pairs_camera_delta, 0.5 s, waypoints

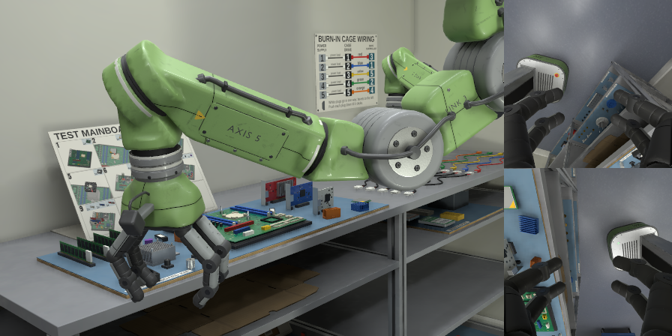R 349 4 1478, -6 100 5, 72 8 -69, 64, tips 18 -40 141, 18 40 141, -18 40 141, -18 -40 141. L -94 148 729, 8 95 30, -96 -1 29, 64, tips 18 40 141, 18 -40 141, -18 -40 141, -18 40 141. Base. Camera 1258, -4 -99 -16

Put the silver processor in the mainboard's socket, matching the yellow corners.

R: position x=+2 y=-2 z=-3 rotation rx=+0.3 ry=+0.0 rz=+0.2 grip=+1 thumb thumb_x=+0 thumb_y=+0 thumb_z=+1 index index_x=+0 index_y=+1 index_z=+0 middle middle_x=+0 middle_y=+1 middle_z=+0 ring ring_x=+0 ring_y=+0 ring_z=+0 | L: position x=+2 y=+0 z=-3 rotation rx=+0.1 ry=+0.0 rz=+0.1 grip=+1 thumb thumb_x=+0 thumb_y=+0 thumb_z=+0 index index_x=+0 index_y=+0 index_z=+0 middle middle_x=+0 middle_y=+0 middle_z=+0 ring ring_x=+0 ring_y=+0 ring_z=+0 | base forward=+31 left=-10 turn_left=-1.9
